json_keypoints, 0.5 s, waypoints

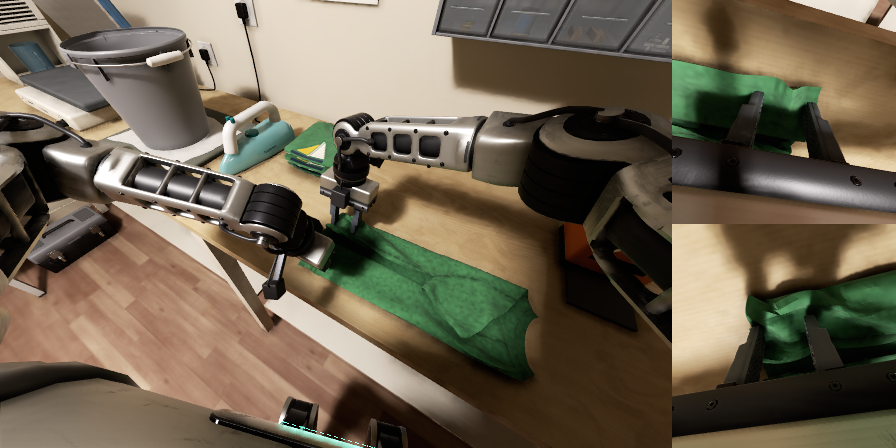R 472 71 16, -11 4 -99, -32 -95 0, 42. L 364 112 19, 32 -11 -94, 32 95 0, 41. Base. Head 12 49. Camera 115 16 427, 64 14 -75, 21 -98 0
{"right": {"points": [485.3, 66.5, 135.5, 481.8, 100.2, 16.4, 461.9, 42.0, 16.4]}, "left": {"points": [325.5, 125.2, 131.8, 374.1, 141.4, 19.0, 354.4, 83.2, 18.9]}, "base": [0.0, 0.0, 0.000], "head": [0.209, 0.856]}

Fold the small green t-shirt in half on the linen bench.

{"right": {"points": [484.4, 62.4, 131.5, 479.6, 93.4, 12.3, 461.9, 40.1, 12.4]}, "left": {"points": [324.5, 121.2, 127.8, 372.1, 134.1, 14.9, 354.2, 81.8, 14.9]}, "head": [0.209, 0.857]}
